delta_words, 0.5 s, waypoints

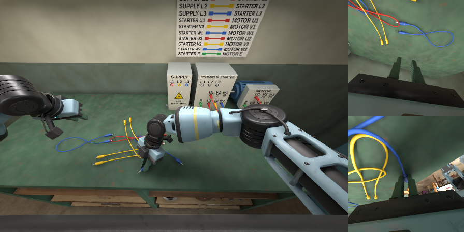R -126 506 190, -34 86 -38, 73 -1 -68, 11. L -378 339 319, -9 87 49, -98 1 -21, 25. Base. Head 0 46. Camera 1347, 0 72 70, 100 0 0

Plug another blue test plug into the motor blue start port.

R left 7 up 93 away 11 tipnear 2 cw 6 tipleft 2 close 11 L up 1 B500500500
